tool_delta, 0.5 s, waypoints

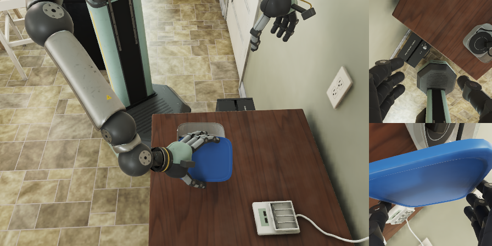R 57 698 389, 71 62 33, 15 -60 79, 114, tips 0 -70 146, 23 71 146, 0 62 149, -23 60 148. L 230 489 652, 0 100 0, -81 0 -59, 79, tips 0 50 145, 23 -47 147, 0 -47 147, -23 -47 147. Camera 813, 0 80 60, 100 0 0

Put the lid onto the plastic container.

R503508506493501497501t500503500i500490502m500504498r500503499 L500500500500500500501t500499500i500499500m500499500r500499500
